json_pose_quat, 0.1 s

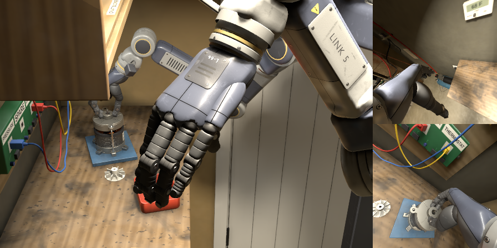R 441 -556 988, -1 0 -100, 88 -48 -1, 24, tips 15 27 124, 24 65 126, 6 66 125, -10 40 60, -21 40 55. L 627 278 1353, 4 -8 -100, -93 -36 -1, 96, tips 15 12 123, 21 -106 124, 4 -106 125, -13 -107 122, -28 -104 102. Base. Camera 850 722 1678, -40 -78 -48, -89 46 0
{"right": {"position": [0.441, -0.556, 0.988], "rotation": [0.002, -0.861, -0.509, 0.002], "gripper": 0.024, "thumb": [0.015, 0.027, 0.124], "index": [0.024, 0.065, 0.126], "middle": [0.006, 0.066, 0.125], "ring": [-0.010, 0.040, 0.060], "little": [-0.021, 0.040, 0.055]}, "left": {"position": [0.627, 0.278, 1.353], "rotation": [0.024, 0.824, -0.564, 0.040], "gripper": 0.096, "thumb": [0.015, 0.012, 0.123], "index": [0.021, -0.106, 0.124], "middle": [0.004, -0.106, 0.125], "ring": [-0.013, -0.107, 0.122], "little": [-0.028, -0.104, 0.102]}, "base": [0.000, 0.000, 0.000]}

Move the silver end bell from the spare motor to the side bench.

{"right": {"position": [0.440, -0.556, 1.019], "gripper": 0.008, "thumb": [0.018, 0.050, 0.116], "index": [0.022, 0.053, 0.123], "middle": [0.006, 0.057, 0.121], "ring": [-0.010, 0.040, 0.059], "little": [-0.021, 0.041, 0.053]}, "left": {"rotation": [0.024, 0.824, -0.564, 0.041]}}
